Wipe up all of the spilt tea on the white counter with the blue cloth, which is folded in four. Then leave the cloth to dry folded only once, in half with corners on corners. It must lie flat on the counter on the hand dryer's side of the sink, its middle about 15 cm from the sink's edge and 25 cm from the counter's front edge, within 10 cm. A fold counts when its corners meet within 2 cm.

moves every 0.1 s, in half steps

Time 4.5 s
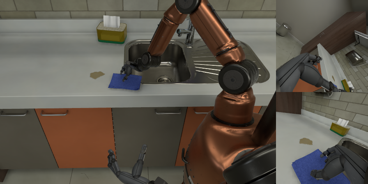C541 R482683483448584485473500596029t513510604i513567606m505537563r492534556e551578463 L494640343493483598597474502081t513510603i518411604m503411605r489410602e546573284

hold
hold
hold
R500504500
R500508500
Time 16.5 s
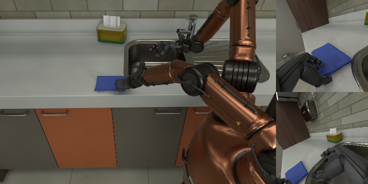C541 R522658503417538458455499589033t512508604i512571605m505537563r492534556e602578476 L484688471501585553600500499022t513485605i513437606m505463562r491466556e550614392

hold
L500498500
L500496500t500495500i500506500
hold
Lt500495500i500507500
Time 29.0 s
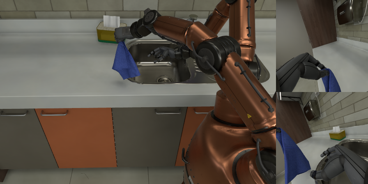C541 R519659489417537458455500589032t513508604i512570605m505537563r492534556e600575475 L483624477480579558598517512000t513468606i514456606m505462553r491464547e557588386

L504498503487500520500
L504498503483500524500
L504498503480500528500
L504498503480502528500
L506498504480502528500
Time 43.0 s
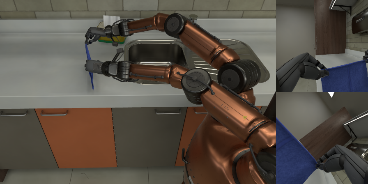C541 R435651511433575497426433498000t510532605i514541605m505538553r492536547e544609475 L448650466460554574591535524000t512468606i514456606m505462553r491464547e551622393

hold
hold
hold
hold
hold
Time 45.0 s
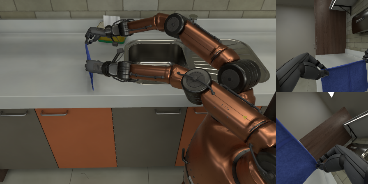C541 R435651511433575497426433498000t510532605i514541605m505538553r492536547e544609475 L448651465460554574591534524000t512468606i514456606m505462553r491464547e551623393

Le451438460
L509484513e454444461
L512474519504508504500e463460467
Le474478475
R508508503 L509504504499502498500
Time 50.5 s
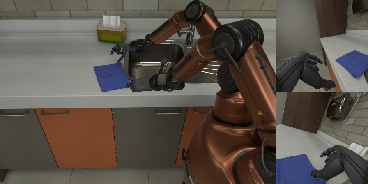C541 R469677517441579482436468570029t513511604i513568605m505536562r492534555e565599483 L500661440476574563596510525040t513497605i513425605m506464562r491466555e563572378

R476506478480532501500 L504482467
R474510479480532501500 L501486475
R474512479480532501500 L501488479e508486489
R473514478480532501500 L502490481e509488491
R473514478482534500500 L505488482e505488487
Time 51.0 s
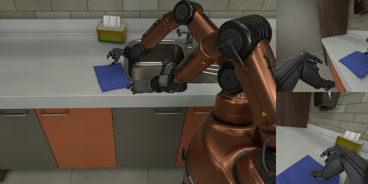C541 R462680511436576486460483590029t513511604i513568605m505536562r492534555e552595475 L500657434476574563596510525040t513497605i513425605m506464562r491466555e564567373

R474516475481534498500 L504488480
R474516475479532499500 L502490481
R475514477480532501500 L502490481
R477512480485528501500 L504490485
R487506487491516500500
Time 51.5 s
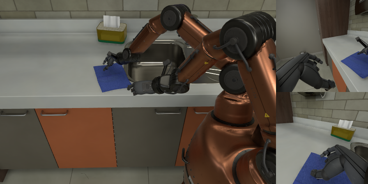C541 R455684505434574491486499599029t513511604i513568605m505536562r492534555e538594464 L501655429476574563596510525040t513497605i513425605m506464562r491466555e564564369

L501498497
hold
hold
hold
R500504500
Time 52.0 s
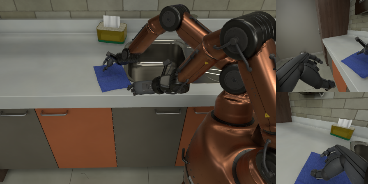C541 R455684505434574492487499599029t513511604i513568605m505536562r492534555e537594463 L501655429476574563596510525040t512497605i513425605m506464562r491466555e564564369

R500508500
R500510500
R500508500
R500510500
R500510500
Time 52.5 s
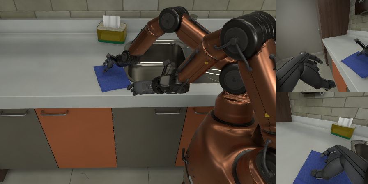C541 R455687505434574492487499599029t513511604i513568605m505536562r492534555e536596464 L501655429476574563596510525040t513497605i513425605m506464562r491466555e564564369

R502510499
R502508499
R500510500
R500510500
R500510500
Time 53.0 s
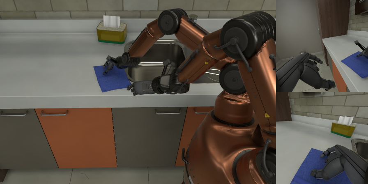C541 R455690505434574492487499599029t513511604i513568605m505536562r492534555e536599464 L501655429476574563596510525040t513497605i513425605m506464562r491466555e564564369

R500508500
R500508500
R502510499
R500498500t499500500
Rt497500500i499500500
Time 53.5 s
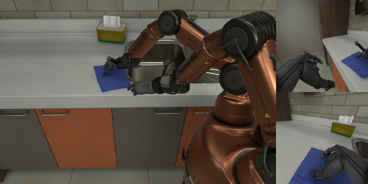C541 R455691505433574492487499599029t514511604i513568605m505536562r492534555e536600465 L501655429476574563596510525040t513497605i513425605m506464562r491466555e564564369

hold
hold
hold
hold
hold
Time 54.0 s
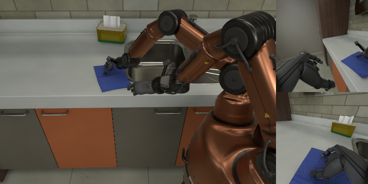C541 R455691505433574492487499599029t513511604i512568605m505536562r492534555e536600464 L501655429476574563596510525040t513497605i513425605m506464562r491466555e564564369

R496502504
R487502511
R478504520t498500500
R473504527
R468504534
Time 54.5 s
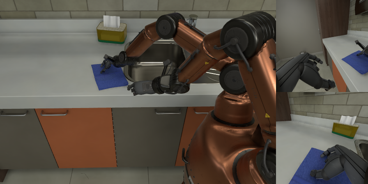C541 R450691510433574491487499599030t513510605i512568605m505536562r492534555e534603464 L501654429476574563596510525040t512497605i513425605m506464562r491466555e564564369

R462504537
R461504537
R462504537
R466504535t497501500i500501501
R470504529i501501501
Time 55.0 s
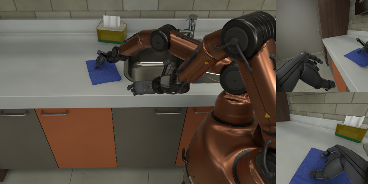C541 R440691520433574491487500599030t513510605i513567606m505536562r492534555e528615461 L501654429476574563596510525040t513497605i513425605m506464562r491466555e564564369

R477504521t497502500
R484504512i500502500
R492504506
hold
hold
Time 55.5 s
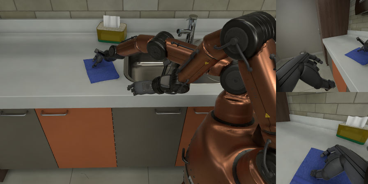C541 R438691522433574491486499599030t513510605i513569606m505536562r492534555e525623458 L501654429476574563596510525040t512497605i513425605m506464562r491466555e564564369

R500496500t497500499i500502499
R504480500t497497499i500504499
R513462498t498493500i500507500
R530450492t501493500
R548448485501498497500t502495500i500503500
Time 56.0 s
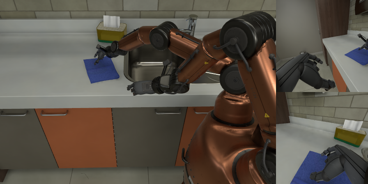C541 R442683522434574492487499599039t511504604i513576605m505536562r492534555e528612460 L501655429476574563596510525040t513497605i513425605m506464562r491466555e564564369

R564450480t502498500
R574452474500496496500
R578452472
R581452473498496496500
R581454475500496496500
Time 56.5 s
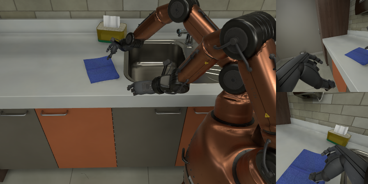C541 R463670515436576490484499599040t512503604i513576605m505536562r492534555e545587465 L501655429476574563596510525040t513497605i513425605m506464562r491466555e564564369

R581454475500496496500
R581454475498496496500
R581454475498496496500
R581454475500496496500
R576456478
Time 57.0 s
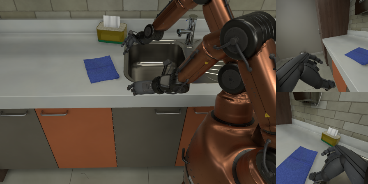C541 R485657508439578488480499598040t512503604i513576605m505536562r492534555e563569462 L501655429476574563596510525040t513497605i513425605m506464562r491466555e564564369

R547474486499498498500
R515492495
R500500500499500498500
R499500503
hold
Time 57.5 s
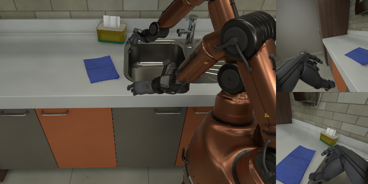C541 R488655507440579488480500598040t512503604i513576605m505536562r492534555e568565460 L501655429476574563596510525040t513497605i513425605m506464562r491466555e564564369

hold
hold
hold
hold
hold
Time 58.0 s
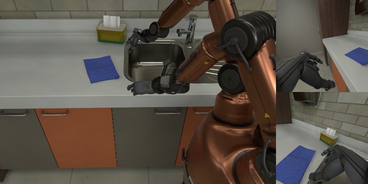C541 R488655507440579488480500598040t512503604i513576605m505536562r492534555e568565460 L501655429476574563596510525040t512497605i513425605m506464562r491466555e564564369

hold
hold
hold
hold
hold
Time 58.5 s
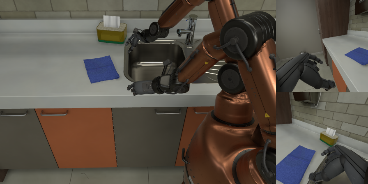C541 R488655507440579488480500598040t512503604i513576605m505536562r492534555e568565460 L501655429476574563596510525040t512497605i513425605m506464562r491466555e564564369

done
